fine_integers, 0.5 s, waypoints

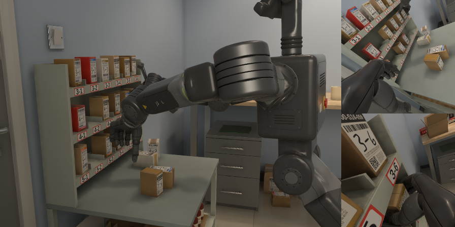R 803 -163 1023, 87 11 -48, 14 -99 1, 55, tips 16 9 124, 21 79 125, 4 79 125, -13 78 122, -28 75 109. L 391 375 951, 20 -15 -97, -80 54 -25, 75, tips 15 -1 124, 21 -91 125, 3 -91 125, -12 -92 121, -28 -93 108. Base. Camera -176 1078 1237, 51 -84 -19, -86 -51 -1
80308,-16277,102288,-26434,-1918,-15784,5471,1616,892,12433,2091,7870,12542,390,7856,12543,-1265,7828,12161,-2772,7513,10946,39070,37455,95117,-14074,26601,-3419,7519,1511,-118,12438,2137,-9132,12541,349,-9143,12495,-1226,-9194,12144,-2788,-9333,10775,0,0,0

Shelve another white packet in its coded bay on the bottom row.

79693,-16479,102334,-26422,-1907,-15793,7701,1491,66,12438,2081,9208,12540,388,9236,12539,-1275,9223,12162,-2772,9326,10748,39628,37276,94581,-13501,26734,-3264,7546,1565,-138,12430,2132,-9131,12526,353,-9159,12496,-1222,-9211,12144,-2794,-9367,10759,14,-13,-1
